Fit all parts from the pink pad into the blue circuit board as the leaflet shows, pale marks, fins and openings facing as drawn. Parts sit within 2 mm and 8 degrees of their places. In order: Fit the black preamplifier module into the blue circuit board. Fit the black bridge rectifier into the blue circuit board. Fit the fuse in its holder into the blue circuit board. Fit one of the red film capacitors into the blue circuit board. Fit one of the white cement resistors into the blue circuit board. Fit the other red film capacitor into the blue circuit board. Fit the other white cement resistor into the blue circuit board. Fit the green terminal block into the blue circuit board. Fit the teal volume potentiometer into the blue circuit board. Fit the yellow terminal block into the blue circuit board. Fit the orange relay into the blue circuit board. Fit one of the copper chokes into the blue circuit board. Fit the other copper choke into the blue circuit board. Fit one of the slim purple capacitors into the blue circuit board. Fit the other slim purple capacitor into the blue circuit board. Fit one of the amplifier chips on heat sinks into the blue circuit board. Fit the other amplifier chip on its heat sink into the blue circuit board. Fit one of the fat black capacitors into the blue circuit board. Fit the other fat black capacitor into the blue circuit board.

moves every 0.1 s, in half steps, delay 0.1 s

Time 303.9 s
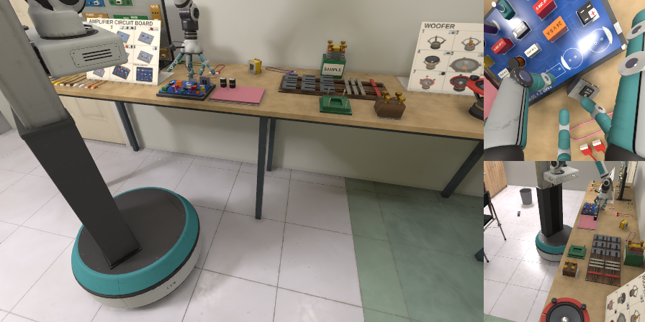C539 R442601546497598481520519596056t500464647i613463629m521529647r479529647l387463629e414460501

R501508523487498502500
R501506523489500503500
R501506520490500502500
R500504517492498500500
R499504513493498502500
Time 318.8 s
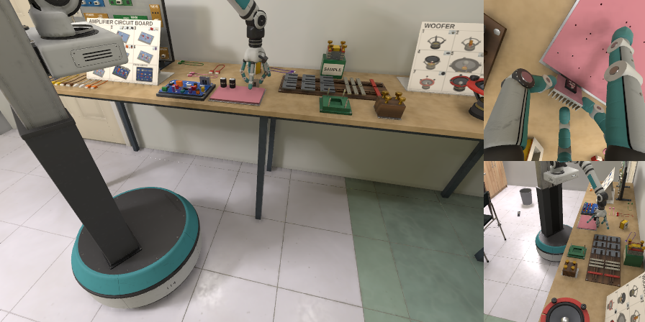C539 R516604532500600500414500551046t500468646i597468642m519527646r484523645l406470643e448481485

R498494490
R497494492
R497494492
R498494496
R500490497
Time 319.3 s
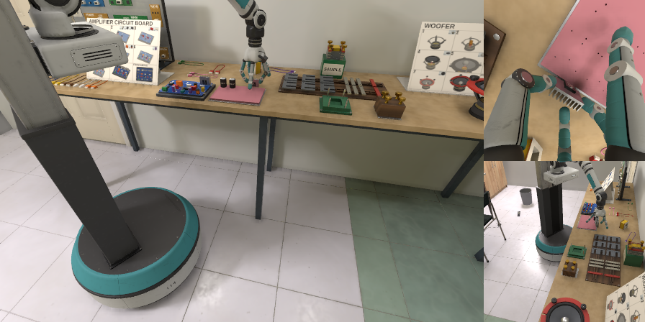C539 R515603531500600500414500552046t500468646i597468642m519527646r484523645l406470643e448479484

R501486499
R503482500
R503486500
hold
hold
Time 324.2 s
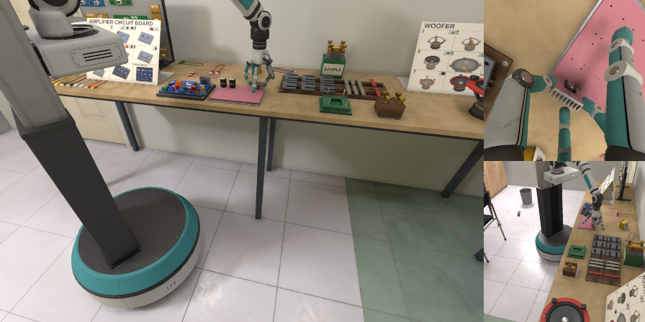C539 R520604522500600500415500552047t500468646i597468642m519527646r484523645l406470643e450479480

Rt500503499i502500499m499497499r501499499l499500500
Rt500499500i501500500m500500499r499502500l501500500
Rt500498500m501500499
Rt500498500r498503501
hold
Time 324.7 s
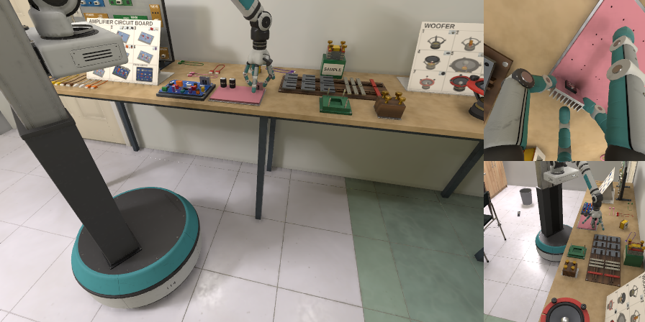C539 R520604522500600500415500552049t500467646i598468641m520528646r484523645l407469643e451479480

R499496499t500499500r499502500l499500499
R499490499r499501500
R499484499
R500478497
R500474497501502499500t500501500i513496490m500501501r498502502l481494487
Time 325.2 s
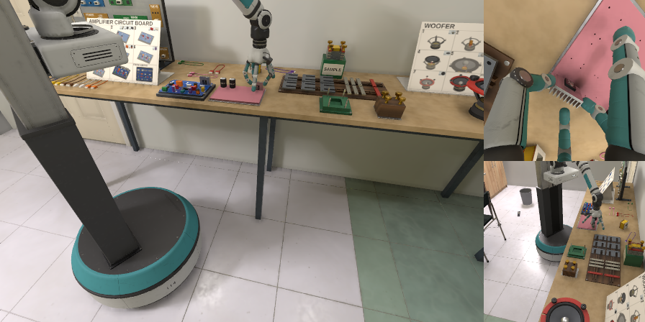C539 R520601522500600500415500553050t500466646i598468641m520528645r482525645l405469642e450477480

R499472499501512499500t500504500i515495488m498498501r501499502
R497476497500524500500t500508500m496495501r503496501
R499482499500542500500t500510500m494492500r506492500
R498490496500558500500t500511500m493491500r506491500
R498496496500572500500t500504500m494491500r503496500
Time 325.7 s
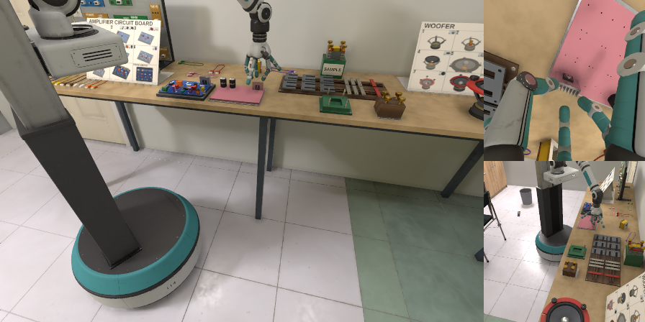C539 R520597522500600500440500580031t500478646i612464630m515520647r487518647l387463629e449474479

R498498496500580500500t500504500m497496500r503496500
R497498497501582501500t500501500m499498500r500499500
R496500496501580501500t500512495i499500501m495492495r507491495l501500501
R496502496500570500500t500501500i500500499m499499500r501499500l500500499
R498502496500558500500t500502499m498498499r502498499l501500500
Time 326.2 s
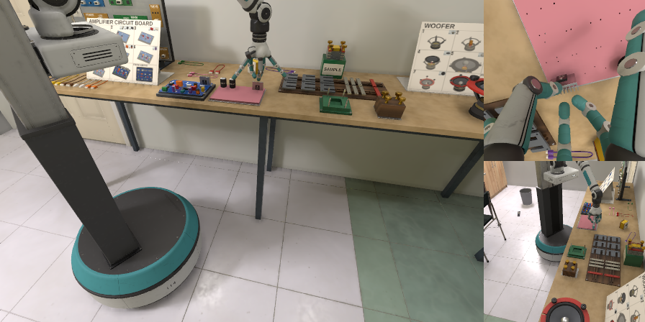C539 R519597521500600500506500600017t500484644i611464631m510514645r491513645l388464630e449473478

R499500499500542500500t500507496i498501502m495493496r505493496l502501502
R499500499500526500500t500498501i502499498m501501501r499501501l498499498
R499500499500512500500t500504498i501499499m497496498r502496498l498499498
Rt500494504i504499496m503505503r496505503l496499496
Ri503499497m502503502
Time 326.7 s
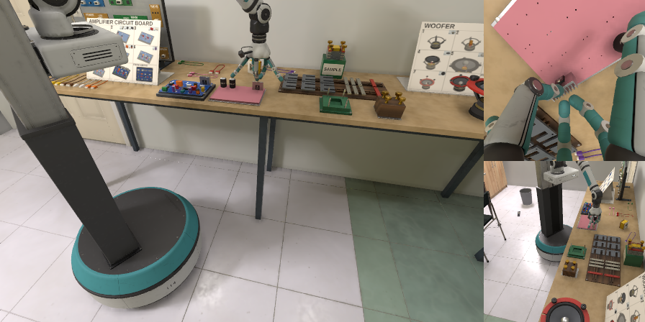C539 R519597521500600500523500597013t500486644i610464632m508512644r492511644l390464632e449474479

R499498499500500500500
Ri503499497
R499500499l498499497
R500508497
R503516497
R501518499l498499498
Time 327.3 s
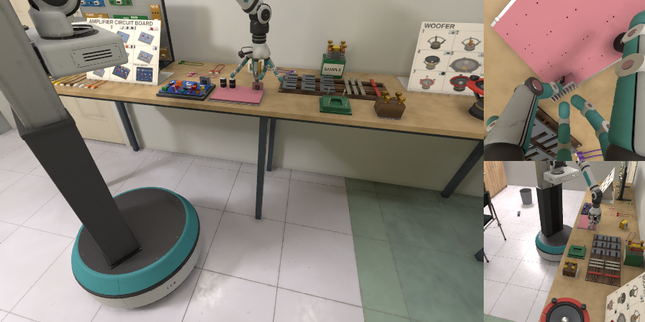C539 R519599521500600500523500597021t500481647i611464631m511515646r489515646l391465633e449475479

R501514499t500502500i502499498m499499500r501500500l496499496
R499508499t500505500m498496500r503497500
R499504499
Rt500503500i501500499m497496500r502496500
Rt500502498m499499499r500499499
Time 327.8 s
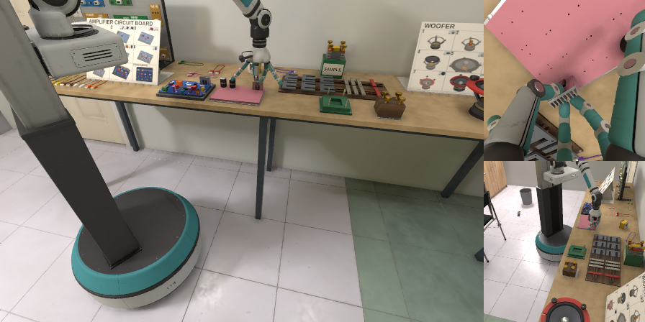C539 R519602521500600500523500597016t500484647i613463629m509513647r491513647l392465633e450477479

Rt500505497i498501502m498497498r501497498l498499498
Rt500506497i496501503l501500500
Ri495501504m498496498l502500502
R499492499i496501503l502501502
R499484499
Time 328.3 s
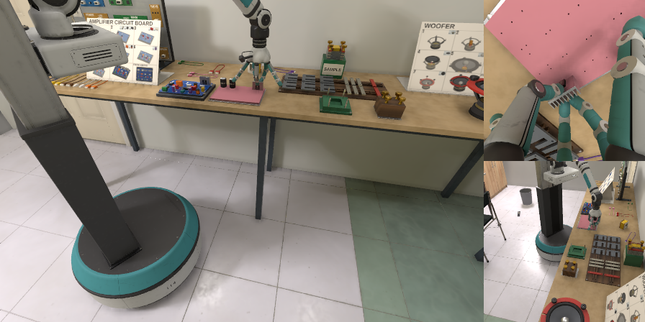C539 R519602521500600500523500597015t500485647i604466637m509513647r491513646l394466636e450477479

R499476499i501500499l501500501
R500468497
R500450497
R499434499
R492436500
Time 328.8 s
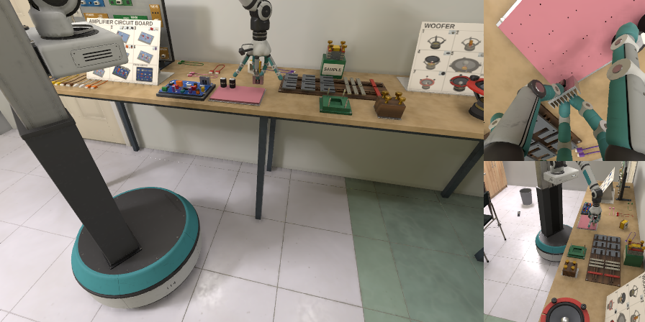C539 R519591521500600500523500597015t500485647i601467639m509513647r491513646l396466636e447470477

R482452502
R455474507
R428488512
R399496517
R379498520
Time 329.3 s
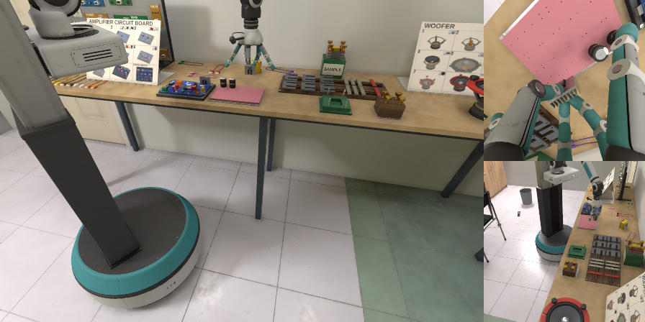C539 R505585524500600500523500597015t500485647i601467639m509513647r491513646l396466637e439458478

R370498521i503499498m499495498
R370498521
R369498522
R369498522
R370498521
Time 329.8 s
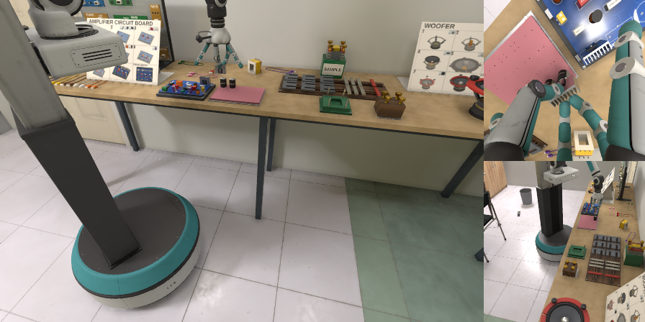C539 R469585530501600500523500597015t500485647i604466637m508512647r491513646l396466637e422446481

R375498519
R390498517
R411500515
R442510509
R469524504
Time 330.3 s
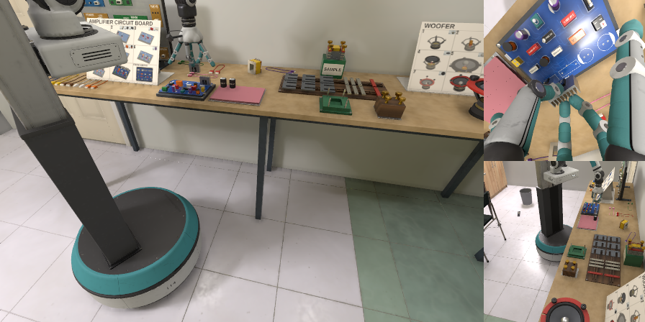C539 R443586535501600500523500597015t500485647i604466637m508512647r491513646l396466637e410441484

R489542500
R499552499
R500542497m500496498r500496499
R500526497
R500510497
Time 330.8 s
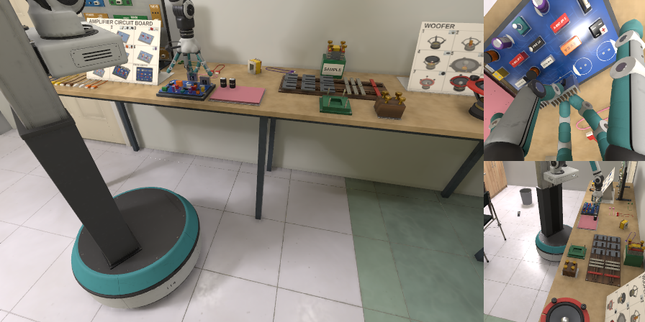C539 R441597535500600500523500597015t500484647i604466637m509512646r491513646l396466637e413447490

hold
hold
R500498497
hold
hold
R501498496
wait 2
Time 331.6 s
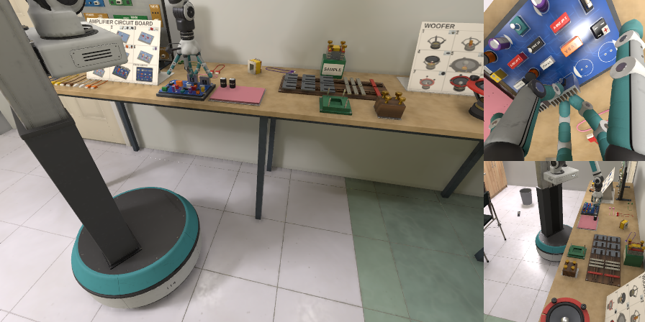C539 R442597535500600500523500597015t500484647i604466637m509512646r491513646l396466637e413447490

Rm501496499r499496499
hold
R503500497500502500500
R506502497500504500500
R507502498500506500500
R504502498
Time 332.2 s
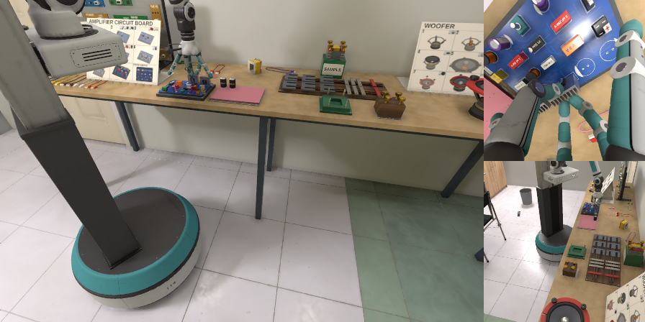C539 R443598535500600500526500597015t500484647i604466637m509512646r491513647l396466637e414448490

R501504499
R500504497
R500502497
hold
hold
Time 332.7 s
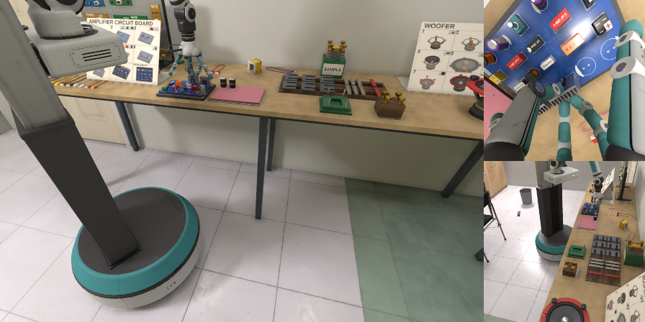C539 R443599535500600500526500597015t500484647i604466637m509512646r491513647l396466637e414448491

R500496497
R500490497
hold
hold
hold
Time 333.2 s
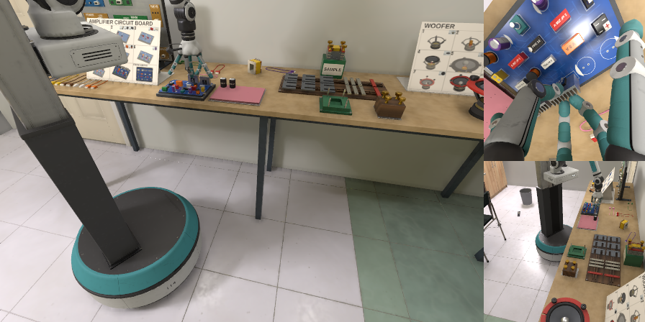C539 R443598535500600500526500597015t500484647i604466637m509512646r491513647l396466637e414448490

R503498497500502500500
R506500497500504500500
R506502497
R503504497
R500504497
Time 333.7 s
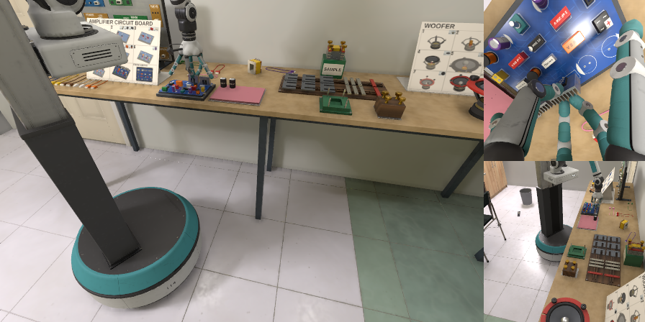C539 R443598535500600500528500596015t500484647i604466637m509512646r491513647l396466637e415448490

R499504499
R499504499
R500504497
hold
hold
R500496497
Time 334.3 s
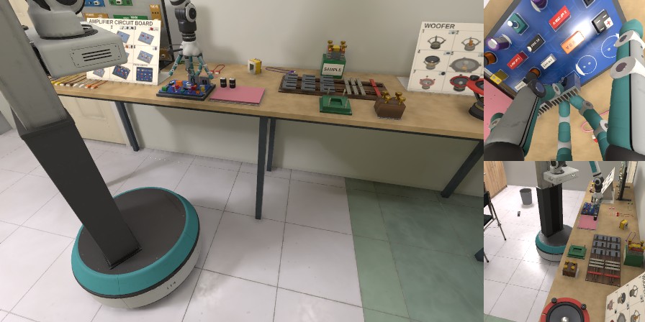C539 R443598535500600500528500596015t500484647i604466637m510512646r491513647l396466637e415449491

R500490497
hold
R498494496t500506497m500497499r500496498
hold
hold
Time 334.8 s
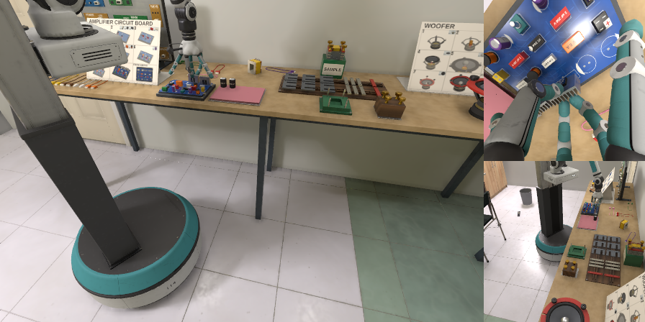C539 R443597535500600500528500596015t500484647i604466637m510512647r491513647l396466637e414448490

R499498499501498496500
R496498499501498493500
R494498497500498492500
R494500497498498490500
R494500497498498487500
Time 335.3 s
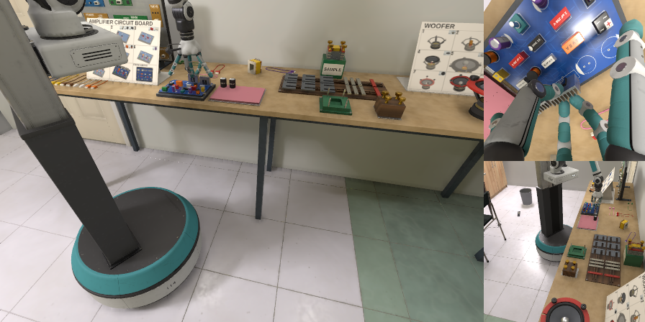C539 R443597535505600500526499596015t500484647i604466637m509512647r491513646l396466637e412447491

R494500497500498489500
R496500499
R497500497500500497500
R500500497
R500500497
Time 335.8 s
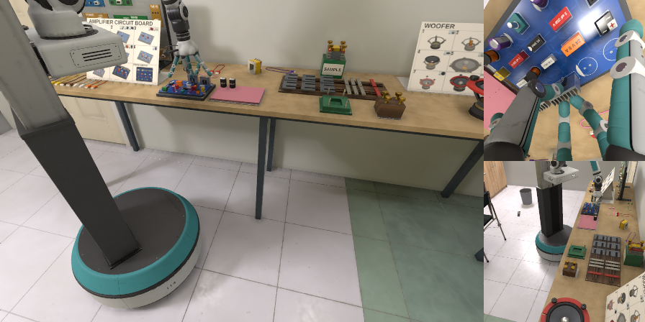C539 R442598535512599499525498597016t500484647i604466637m509512647r491513646l396466637e410447491

R500500497
R500500497
hold
hold
hold
R500500497
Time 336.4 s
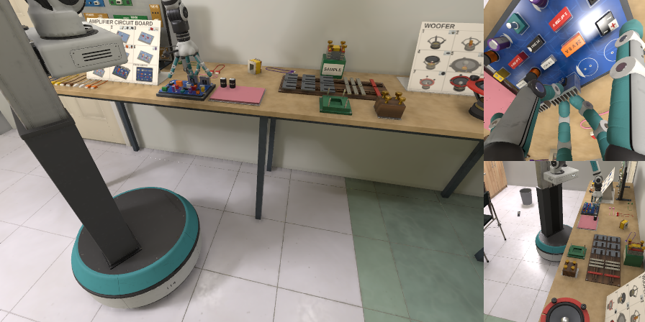C539 R442598535512599499525498597016t500484647i604466637m509512647r491513646l396466637e410447492

R500504497t500505498m499498499r501497499
Rt500502499m500499499r500499499
Rt500499500m501500500r499500500
Rm501500500r499500500
Rt500499500m501501500r499501500
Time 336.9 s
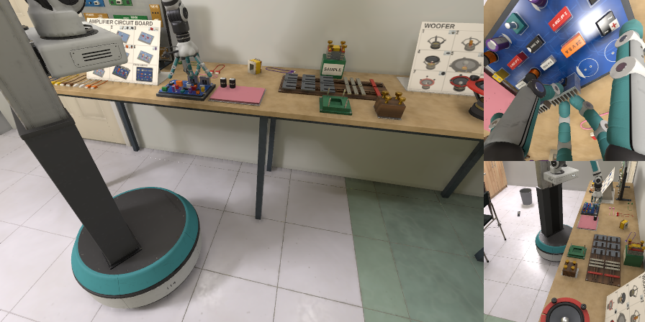C539 R442599535512599499525498597017t500483647i604466637m509513647r490513646l396466637e410448492

Rt500499500m501501500
Rt500498500m502502500r498502500
hold
Rr499501500
Ri503499497l497499497
Ri505498495l494498495
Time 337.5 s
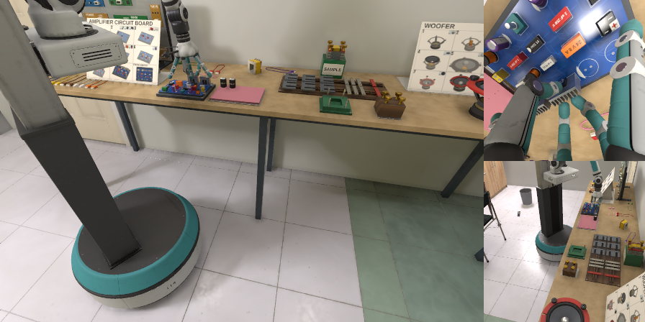C539 R442599535512599499525498597022t500481647i604466637m511515647r489515646l396466637e410448492

R499490499t500500499i507498494l493498494
R499484499i508497493
R500480497i507498494l497499497
R507478496500502503500i506498495
R525478494502508507500
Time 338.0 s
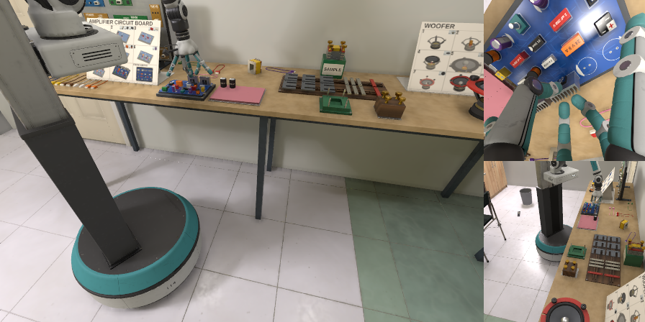C539 R442596535512599499525498597022t500481646i610464632m512515647r489515646l389464631e410445490

R548480490503514508500t500498500m501502500r499502500l497499497
R576488487503522508500t500495500m503504500r497504500
R599494483502528510500m503504500r497504500
R613498480502534510500
R617498478503536508500
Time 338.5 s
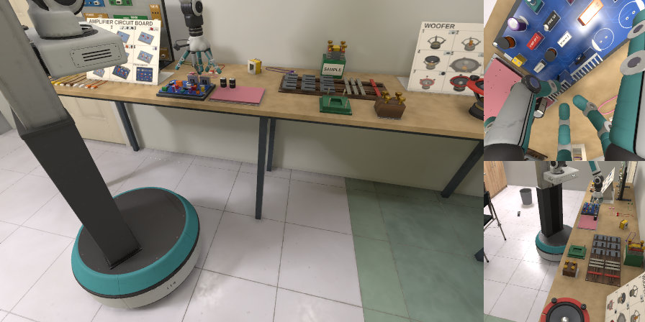C539 R460593532503600499543499590031t500477646i613463629m514519647r486519646l389464630e422449485

R613498480502534504500
R603500482500530500500
R580506485500524500500
R556512487500518500500
R531516491
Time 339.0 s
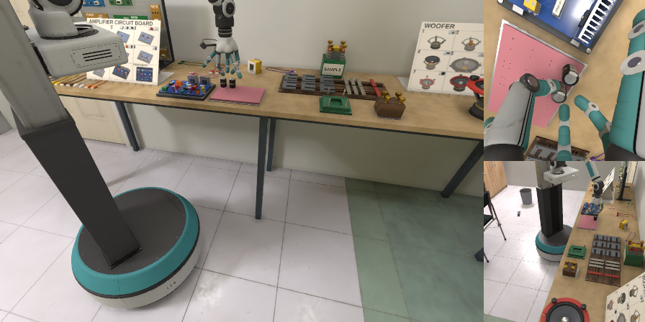C539 R486594528499600500566501575032t500476646i613463629m514519647r486520646l388463630e434457483

R513514495500504497500
R503508497
R499502499
R499500499
hold
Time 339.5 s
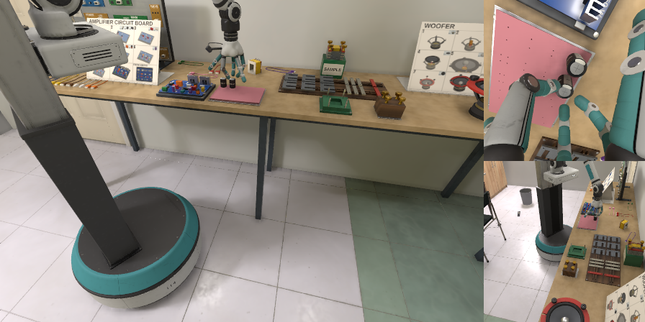C539 R489597527500600500569500573032t500476646i613463629m514519647r486520646l388463630e436459483

hold
R500508497
R500518497
R500520497
R500514500t500501500m499499500r501499500l499500499
R499508499t500504500m497496500r503496500
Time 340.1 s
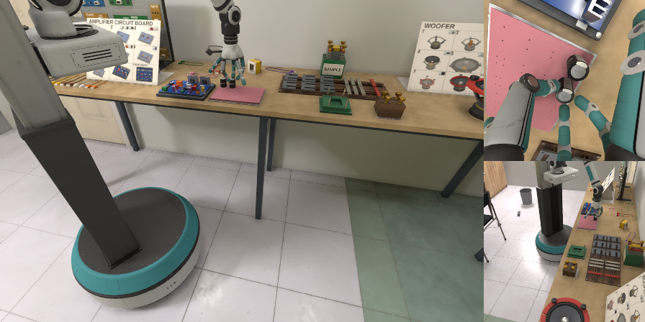C539 R489601527500600500569500573032t500476646i613463629m514519647r486519646l388463630e437462484

hold
R500500497t500504500m497496500r503496500
Rt500501499m499499499r501499499
Rt500504498i496501503m497497498r502497498l500500499
Ri494502505l503501502
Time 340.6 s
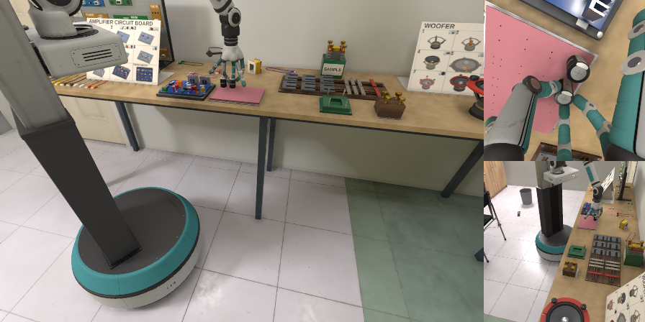C539 R489602527500600500569500573027t500479646i611464631m513517647r487517647l391464633e437462484

Rt500505498i494502505m497496498r503496498l504501503
R500492497i494502505l502501502
R500484497i494502505
R499476499i494502505l499500499
R499468499i494502504
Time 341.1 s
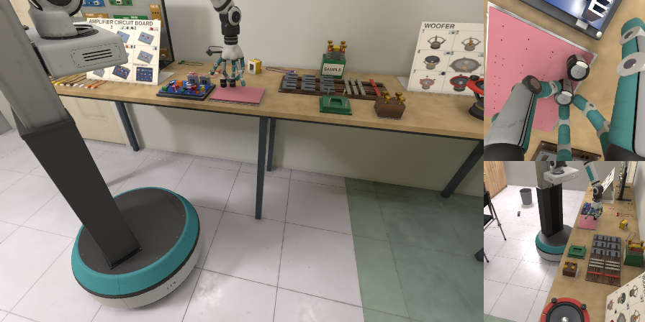C539 R489599527500600500569500573026t500479646i603466637m513517647r487517647l395466636e436461484

R499450499
R500434497500498500500l502501501
R496438499500492500500i498501501l504501502
R489454500500484500500
R475474504500464500500l505501503
